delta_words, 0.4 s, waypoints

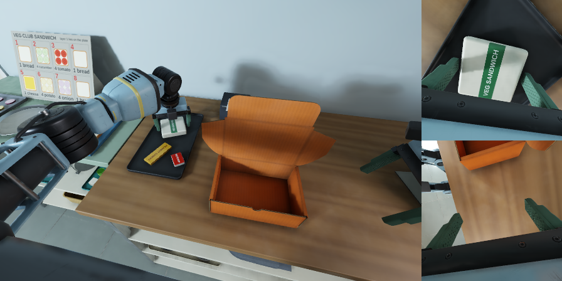R 357 342 186, -34 94 8, 22 -1 98, 110. L -151 467 548, -7 99 14, 96 3 26, 110. Base. Camera 491, 0 71 70, 100 0 0

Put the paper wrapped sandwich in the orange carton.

R right 0 L right 0 tipaway 0 close 2 B500500500
